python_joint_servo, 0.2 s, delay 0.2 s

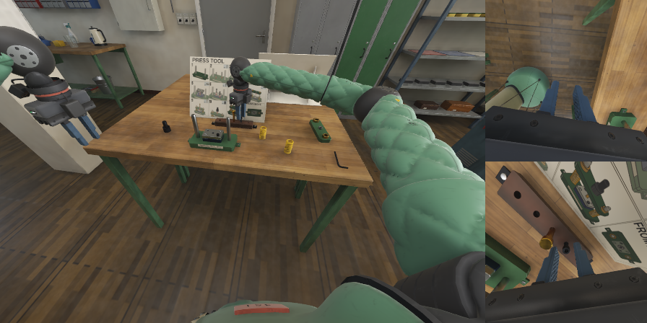R joints 89 37 -84 89 -91 95 12, 871 -169 918, 0 0 -100, 64 -77 0, 27. L joints 108 67 -93 122 103 -98 -64, 623 340 1030, 0 0 -100, 86 -50 0, 26. Torso joints 544. Camera 144 -16 1307, 71 -16 -69, -21 -98 0
right.servo_j([1.549, 0.643, -1.460, 1.549, -1.596, 1.665, 0.208])
right.gripper.move(0.027)
left.servo_j([1.884, 1.169, -1.617, 2.129, 1.797, -1.706, -1.125])
left.gripper.move(0.026)
torso.move(0.544)

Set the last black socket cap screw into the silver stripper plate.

right.servo_j([1.546, 0.645, -1.461, 1.553, -1.600, 1.661, 0.213])
